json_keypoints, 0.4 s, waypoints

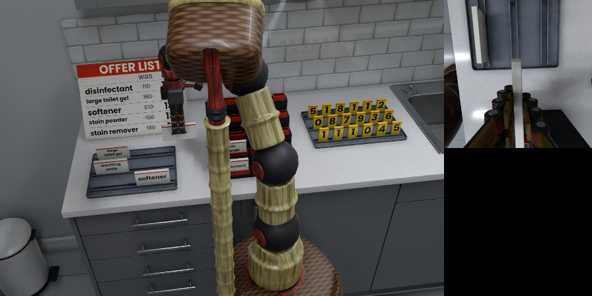R 579 64 184, 1 1 -100, 94 -35 1, 11. Base. Camera -664 486 1142, 70 -33 -63, -45 -89 -3
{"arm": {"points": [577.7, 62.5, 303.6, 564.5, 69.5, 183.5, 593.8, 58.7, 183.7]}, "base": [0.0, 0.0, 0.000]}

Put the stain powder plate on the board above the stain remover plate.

{"arm": {"points": [536.6, -65.4, 343.9, 527.8, -61.3, 223.9, 546.9, -68.4, 224.0]}, "base": [0.2, -0.1, 0.000]}
